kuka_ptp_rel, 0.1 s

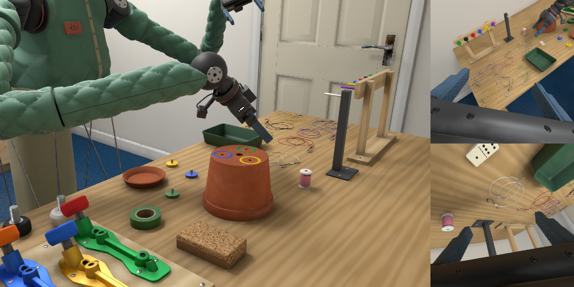R joints 57 45 -56 100 -109 58 9, 888 -170 111, 45 51 -73, -63 76 15, 110. L joints 32 54 -2 134 -106 79 -15, 655 309 374, 67 -51 -54, -73 -56 -38, 110. Torso joints 636. Camera 1203 -1101 413, -40 85 -34, 90 43 2

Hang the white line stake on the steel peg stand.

R: PTP_REL {A1 1.91, A2 -1.07, A3 -2.83, A4 -1.95, A5 0.29, A6 -0.62, A7 -1.22}
L: PTP_REL {A1 0.24, A2 0.02, A3 -0.05, A4 -0.03, A5 0.10, A6 0.11, A7 0.08}
SET_torso({t1 -1.6})
